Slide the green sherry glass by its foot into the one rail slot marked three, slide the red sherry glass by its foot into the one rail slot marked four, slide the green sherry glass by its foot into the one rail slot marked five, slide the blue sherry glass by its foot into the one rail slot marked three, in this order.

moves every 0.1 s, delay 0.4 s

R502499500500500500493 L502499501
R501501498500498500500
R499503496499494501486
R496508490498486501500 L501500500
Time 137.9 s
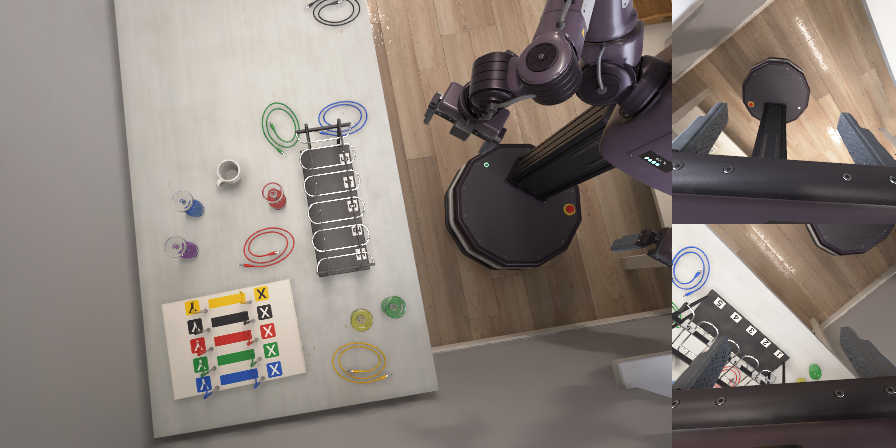C581 R561709326500600500587500451110e600638392 L635689262500600500413500549110e719621282

R492514482496478502481
R490519477495473503500
R490521475495470504493
R491522475494468505500
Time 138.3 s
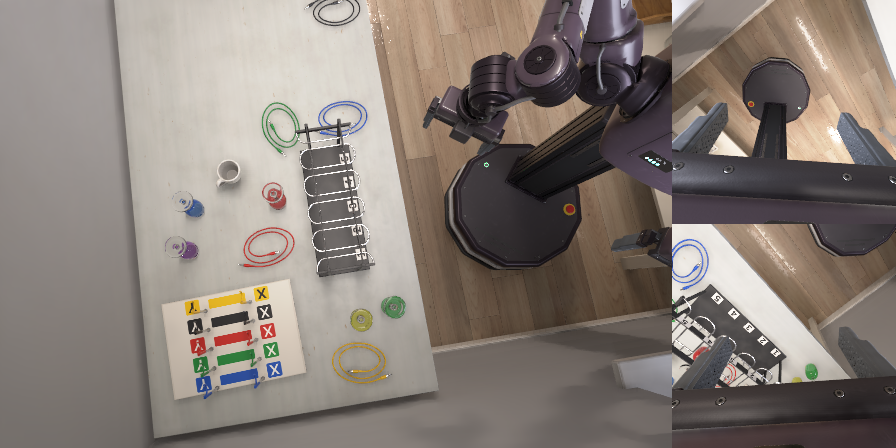C581 R561710324500600499590500457100e599638391 L635689262500600500413500549110e719621282

R492522475493467507493e477518500
R493523475493468508500e477520500
R493523475492468508492e483515498
R494523476492469509500e486512497
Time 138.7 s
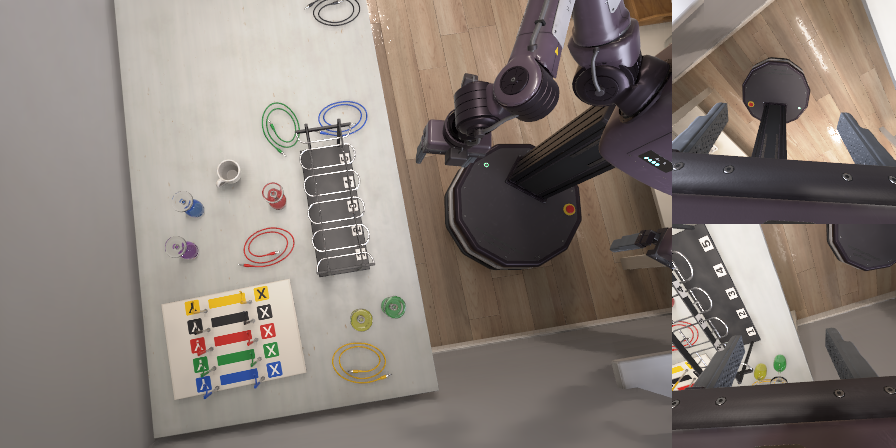C581 R556719314498600492600502498081e592641389 L635689262500600500413500549110e718621282

R495523475492469511493
R495523475492469513500
R495524477492470514493
R496524478492471515500
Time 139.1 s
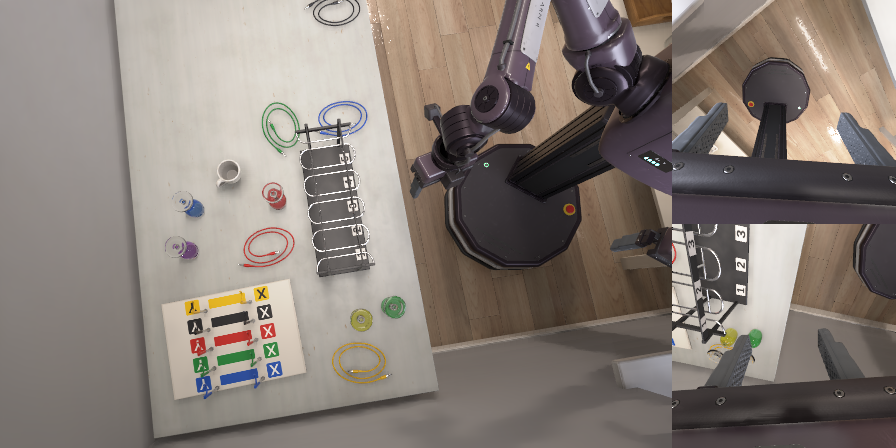C581 R552730303494597478588515545066e584648388 L635689262500600500413500549110e718621282

R497523478491472516493
R498523478491472517500
R499523478491473519500e489514496
R500523479491475521500
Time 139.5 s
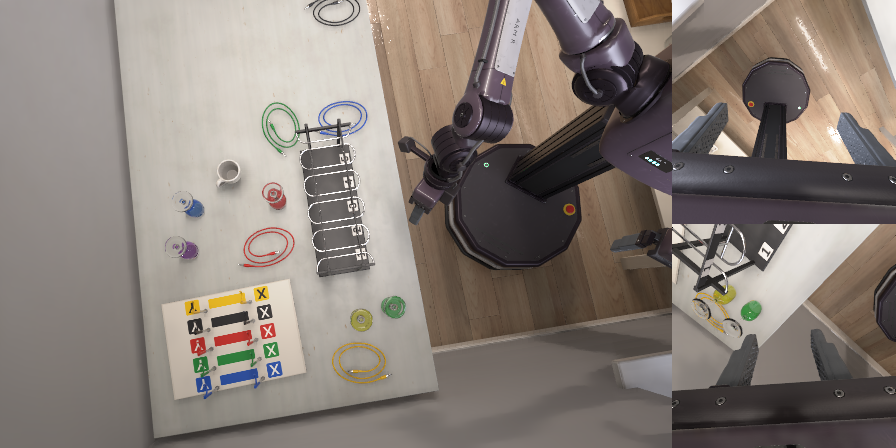C581 R549741292490592463554536576052e578654387 L635689262500600500413500549110e719621282

R502523479490476522500
R504523480490478524500
R505523481490480526500
R505522481490481527500
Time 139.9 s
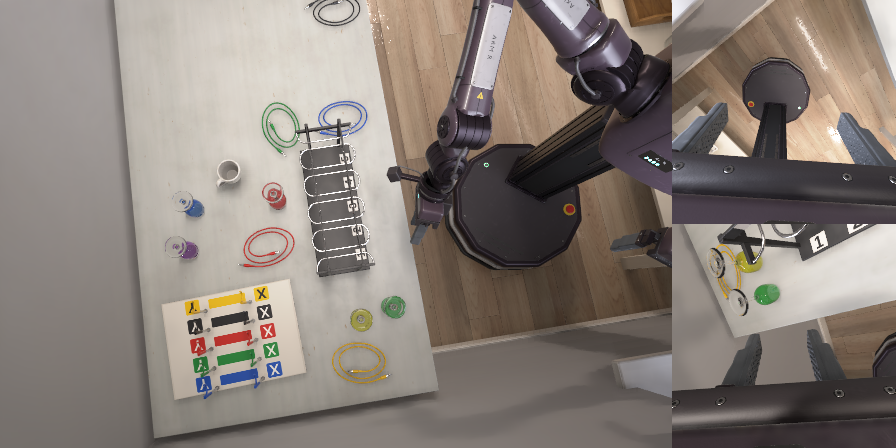C581 R548752282486583446507555583045e573660386 L635689262500600500413500549110e719621282

R504521481491483528500
R501522482492485529500
R498522483492486530500
R496521484493488532500
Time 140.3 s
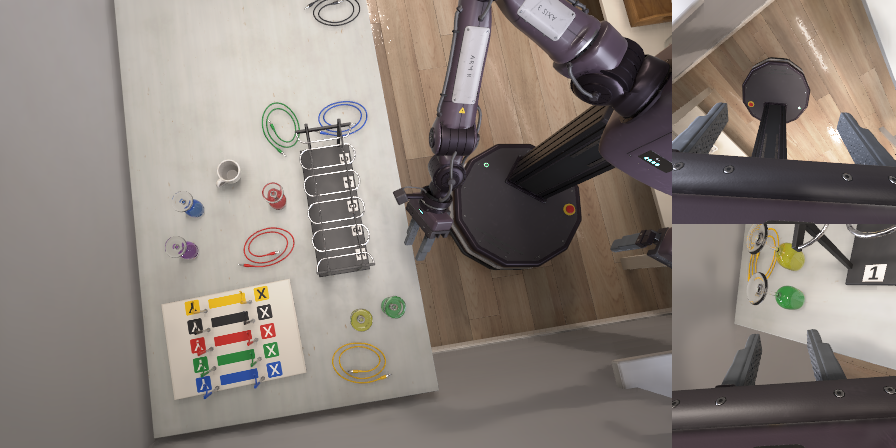C581 R549761273480569431465561571045e567670385 L635689262500600500413500549110e719621282

R494520484493490532500
R494516484494492530500
R494511484495494526500
R496507487497496519500
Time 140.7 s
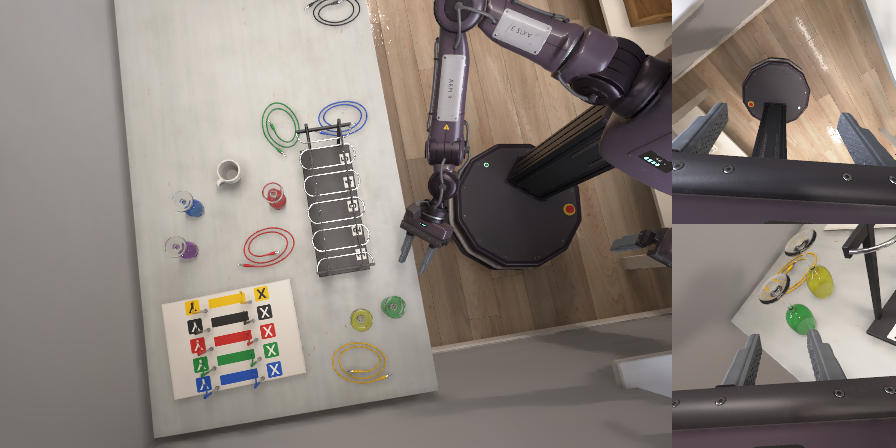C581 R549772264472546416422540548045e563694386 L635689262500600500413500549110e719621282

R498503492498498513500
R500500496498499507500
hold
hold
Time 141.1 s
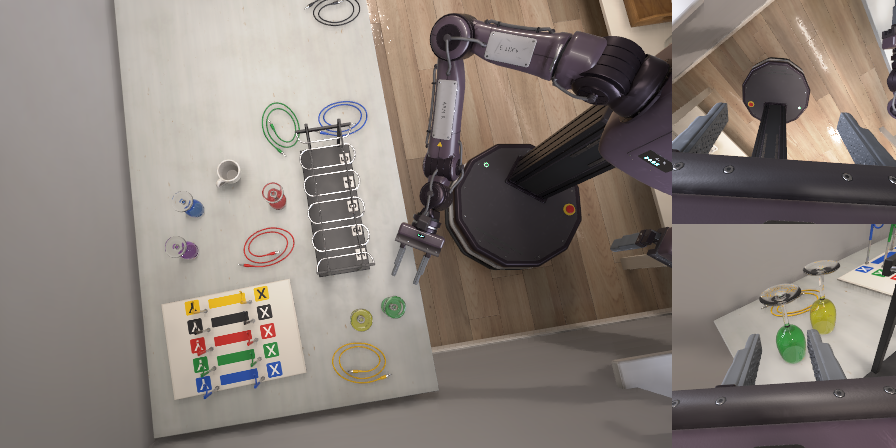C581 R546779257466526409407508537045e569721386 L635689262500600500413500549110e719621282

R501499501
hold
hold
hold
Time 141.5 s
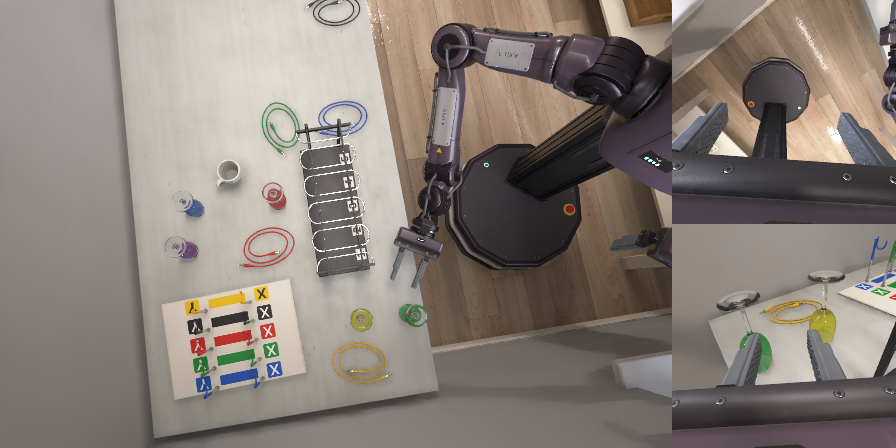C581 R545780255466521408406500535045e571727384 L635689262500600500413500549110e719621282

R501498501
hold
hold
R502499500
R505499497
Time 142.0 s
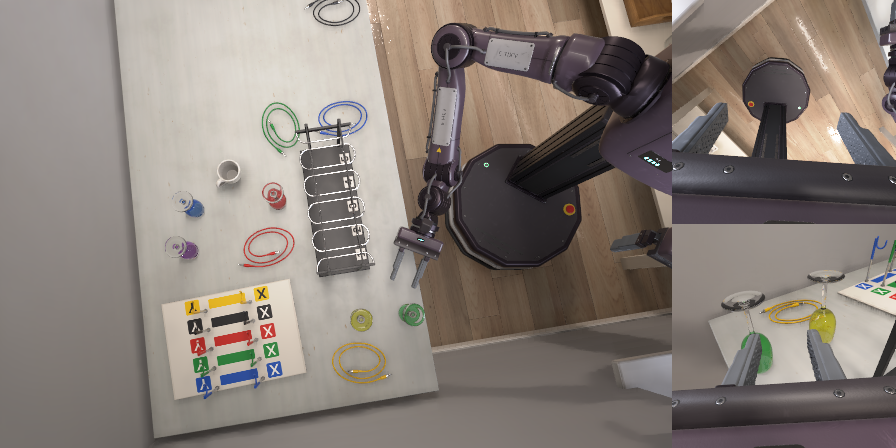C581 R545780255466521408406500535045e571726384 L635689262500600500413500549110e719621282

R508500492
R513503484
R516505477
R514506473
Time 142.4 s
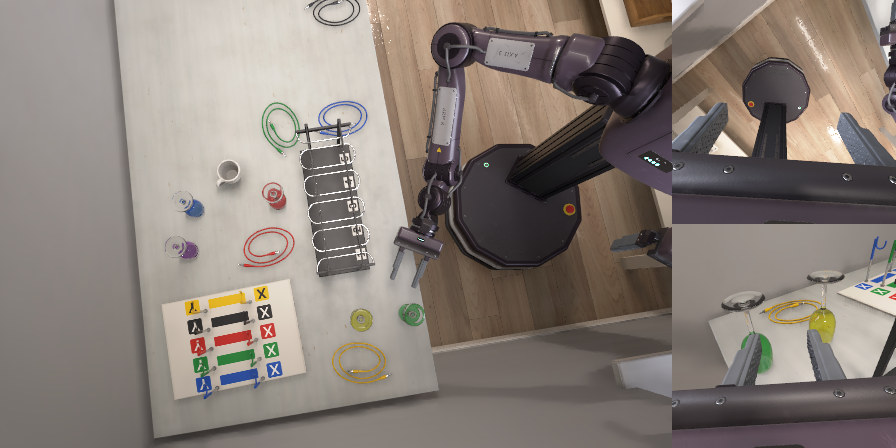C581 R545780255466521408406500535045e571726384 L635689262500600500413500549110e719621282

R510507472
R503507476
R499506481
R498504487
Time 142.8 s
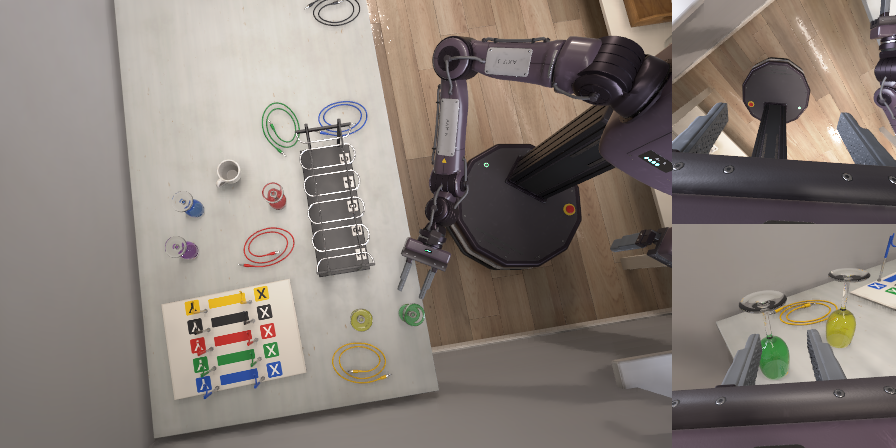C581 R551782247466521408406500535045e573733380 L635689262500600500413500549110e719621282

R498502493
hold
R501499500
R501499500500500500460
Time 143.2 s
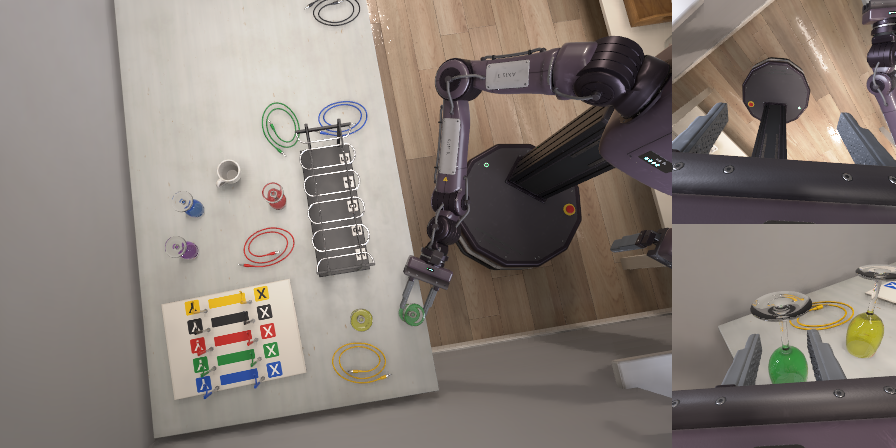C581 R551785237466521408406500535045e576742372 L635689262500600500413500549110e718621282

R501499500500500500460
R501499500500500500460
hold
hold
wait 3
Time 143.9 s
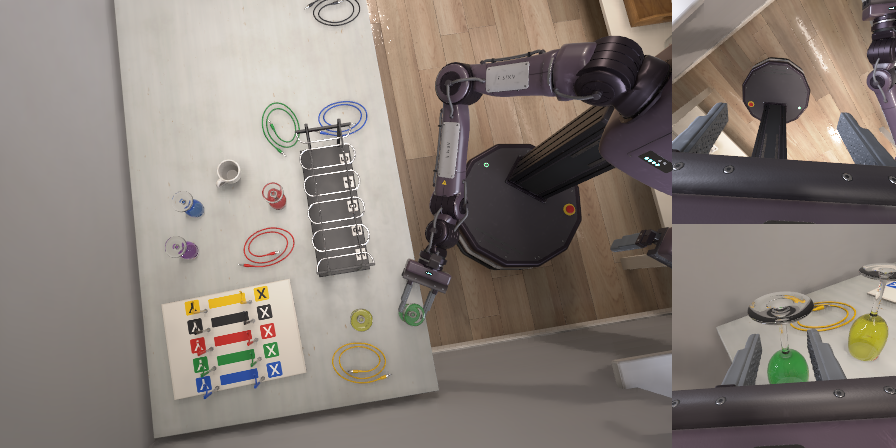C581 R551785235466521408406501535045e576743370 L635689262500600500413500549110e719621282

R502499501500500500466
hold
hold
hold
hold
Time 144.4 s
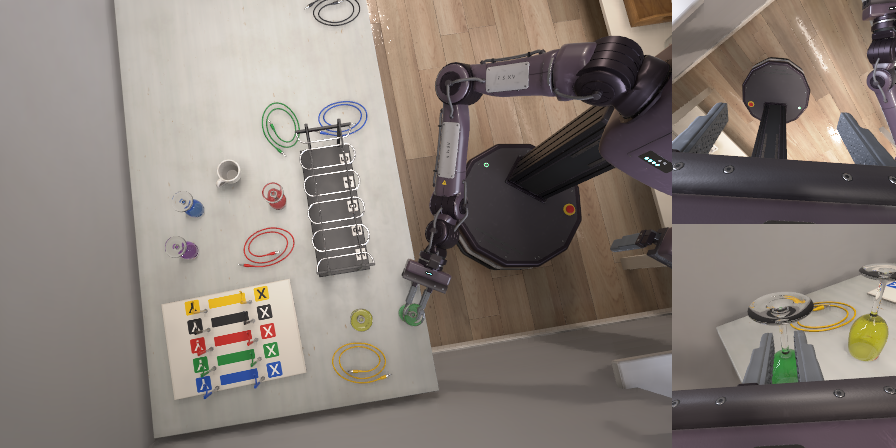C581 R551785235466521408406501535012e576743370 L635689262500600500413500549110e719621282

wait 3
R500495501
R499490503500501501500
R497486510
R496484520500502500500
R492487532500502500500
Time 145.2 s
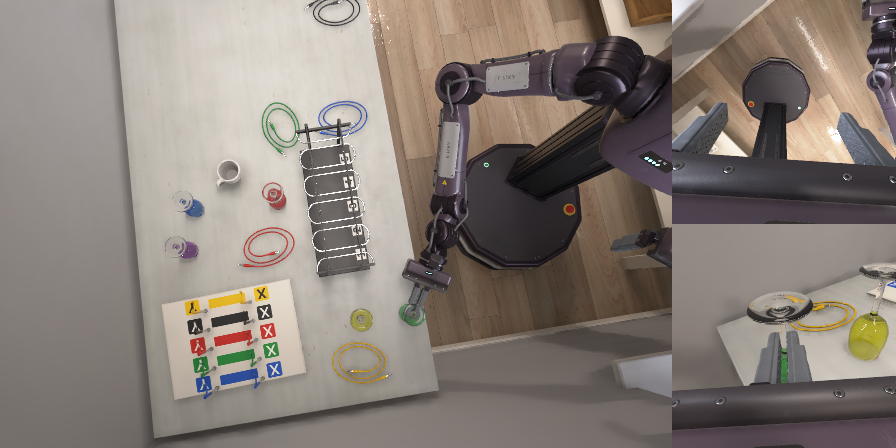C581 R551785235466521408406501535006e576743370 L635689262500600500413500549110e719621282

R489491542500502500500
R489492546499503500500
R489492546499503501500
R489493546500503501500
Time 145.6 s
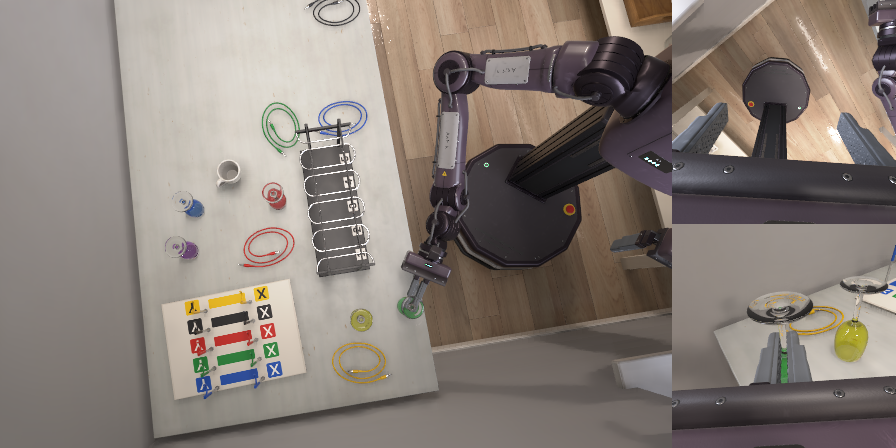C581 R549780242463521409407500537006e574739374 L635689262500600500413500549110e719621282

R488493546500503500500
R488493545499503500500
R488494546499503501500
R488494547500503501500
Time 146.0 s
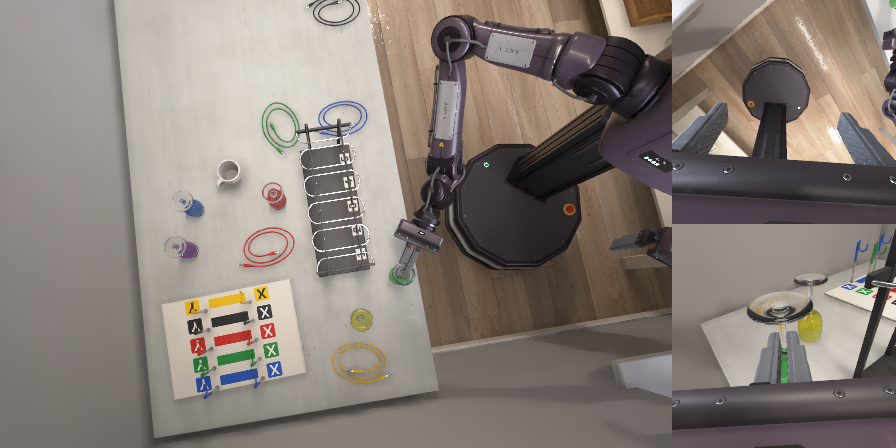C581 R543777262460521411409500541006e570723386 L635689262500600500413500549110e719621282

R487494547500503500500
R487494546499503500500
R486493546499503501500
R487494540500503501500
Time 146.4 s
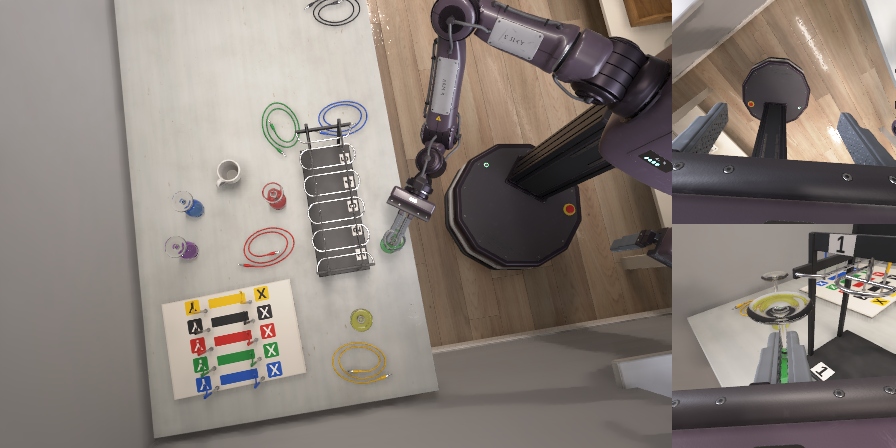C581 R537775282457521412410500545006e565702388 L635689262500600500413500549110e719621282

R488496532500503501500
R490497521
R493498512500502500500
R496499505
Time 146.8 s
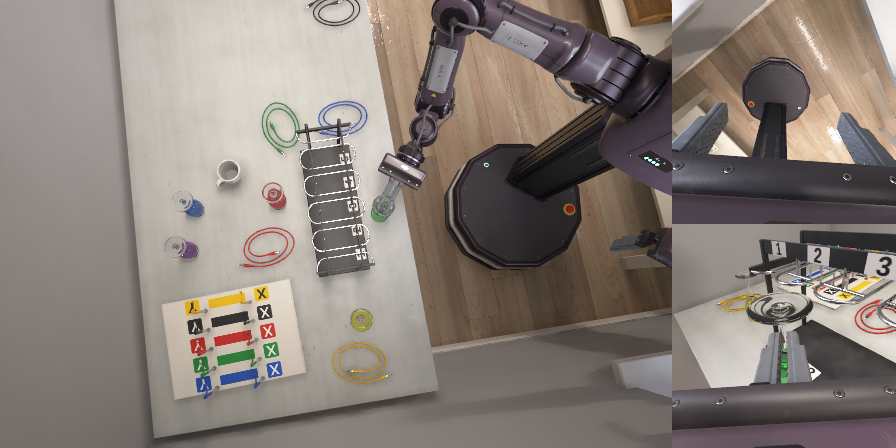C581 R531772302453521414412500548006e562688383 L635689262500600500413500549110e719621282

hold
hold
R502498501
hold
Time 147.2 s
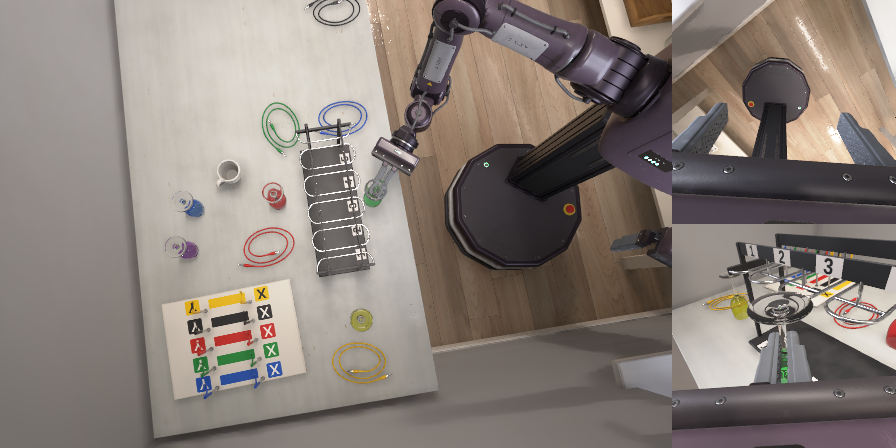C581 R527772310451521416414500551006e562685381 L635689262500600500413500549110e719621282

hold
R499499500500502500500
R496499500500506500500
R493499500500510501500
R489499500499514501500
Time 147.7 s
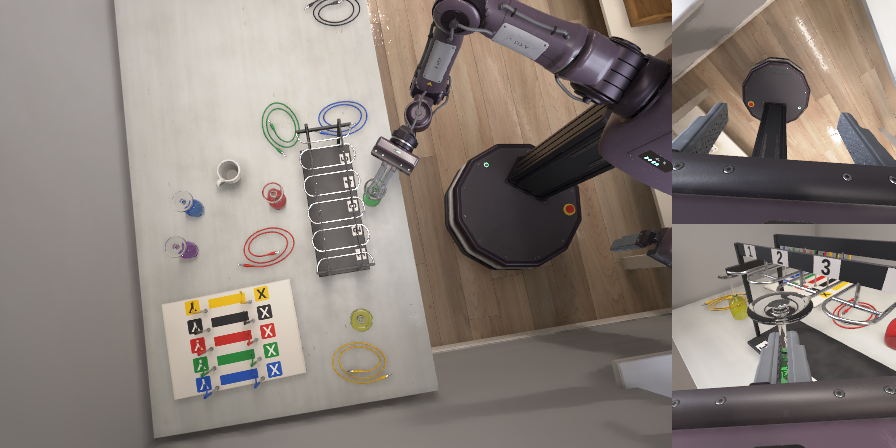C581 R526771310450521416414500551006e562684381 L635689262500600500413500549110e719621282

R488499500499516500500
R488499500500516500500
R487498499500516500500
R487499499500516500500
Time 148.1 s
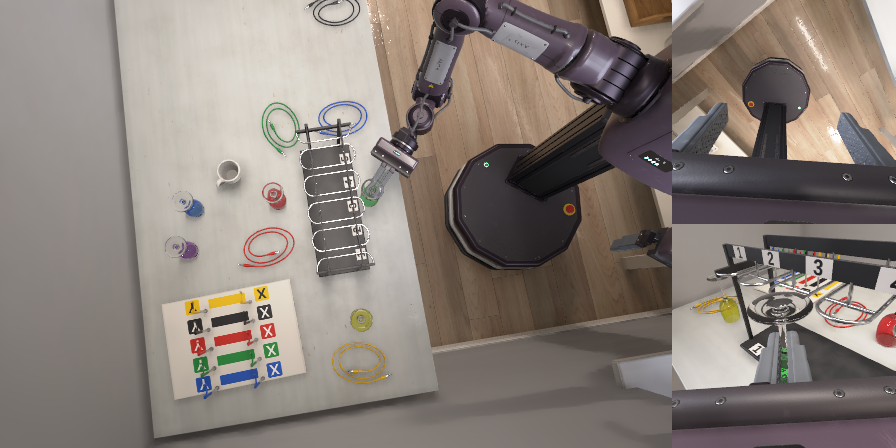C581 R524772310443521420419500558006e562685382 L635689262500600500413500549110e719621282

R487498499500516500500
R487499499500515500500
R487499500500515500500
R487499500500516500500
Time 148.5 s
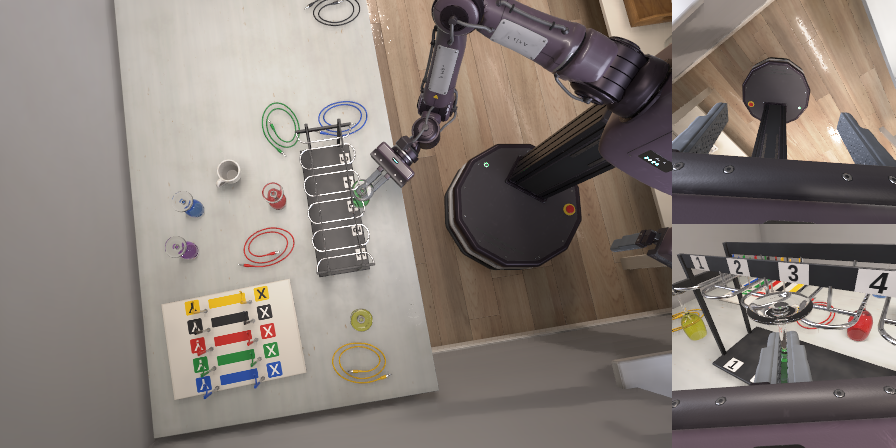C581 R519772310428521434433500574006e563690384 L635689262500600500413500549110e719621282

R487499499500516500500
R488500499500515500500
R488500499500514500500
R488500499500511501500
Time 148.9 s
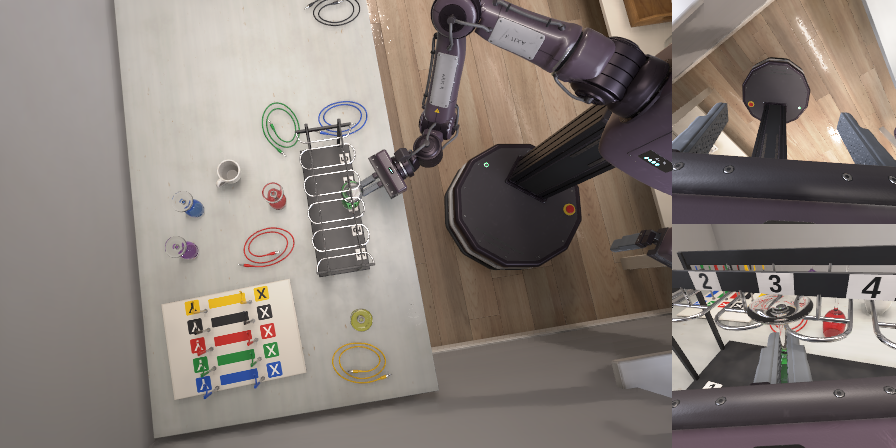C581 R511772309413521456455500589006e564699387 L635689262500600500413500549110e719621282

R490500499500507501500
R494500500500503500500
R498500501
R501501501
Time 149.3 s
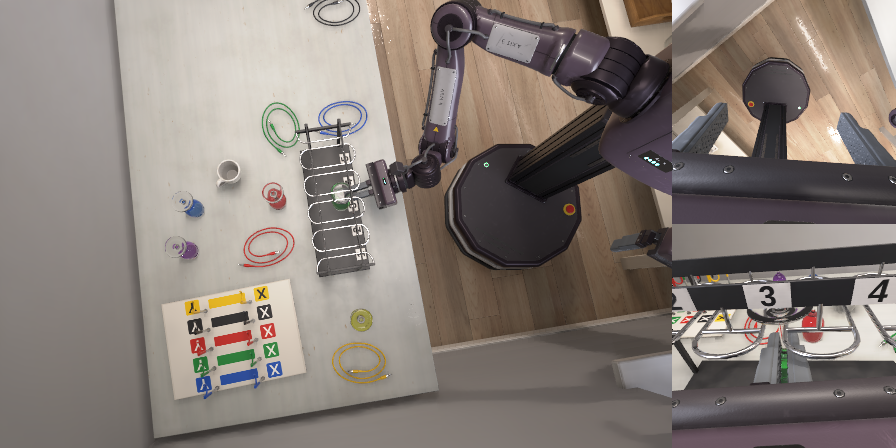C581 R506772308406521475474500597006e568715388 L635689262500600500413500549110e719621282

hold
hold
hold
R501501501500501500523
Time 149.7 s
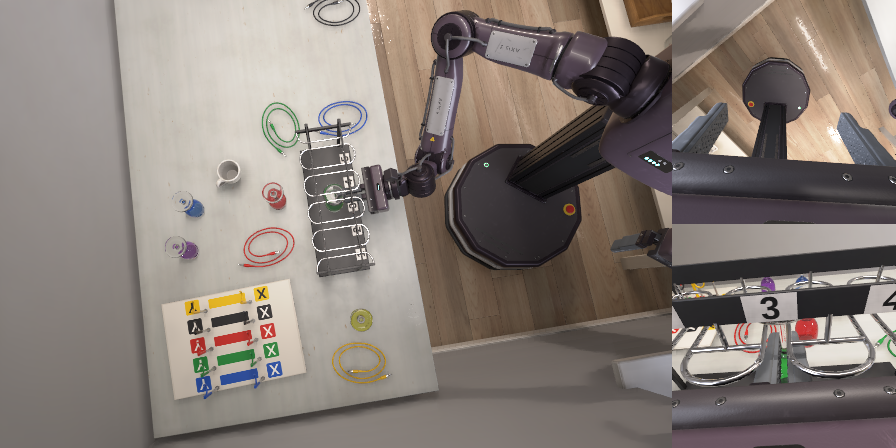C581 R502773308404521484483500599006e569720387 L635689262500600500413500549110e719621282

hold
hold
hold
hold
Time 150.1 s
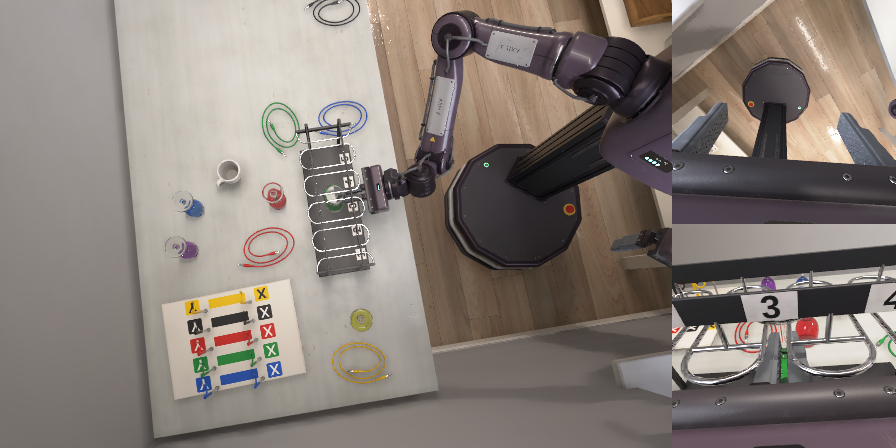C581 R502773308404521483483500599006e569720387 L635689262500600500413500549110e718621282

hold
R504498501500499500500
R508499502500498500500
R511499502500495500500
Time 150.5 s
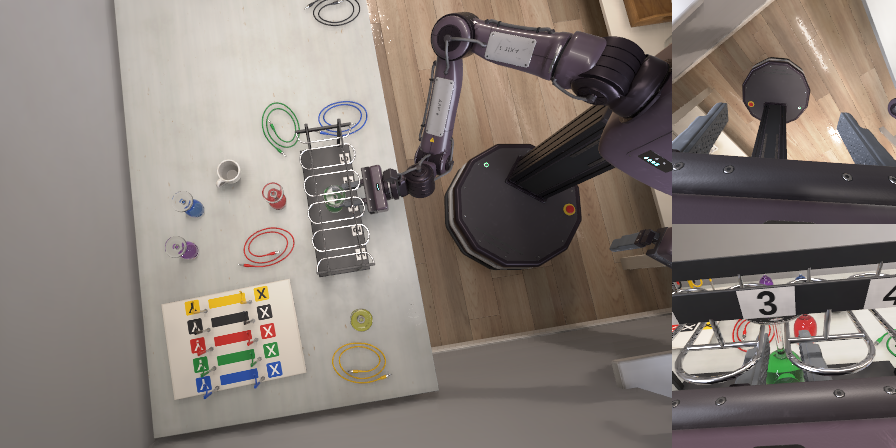C581 R501773308403521484484500599029e570721387 L635689262500600500413500549110e718621282

R513498502500492500500
R515497502499488500500
R517497501499484500500
R517498501500482500500
